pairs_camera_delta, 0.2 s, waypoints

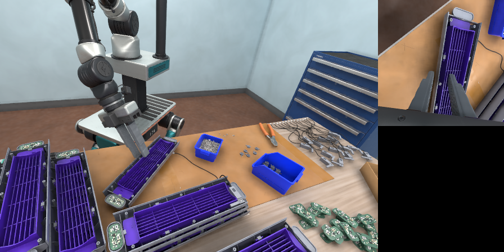R -160 88 618, 36 86 35, 84 -15 -51, 30. Camera 468, 10 -82 -56

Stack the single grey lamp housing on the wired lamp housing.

position x=+2 y=+5 z=+1 rotation rx=-0.1 ry=+0.0 rz=+0.0
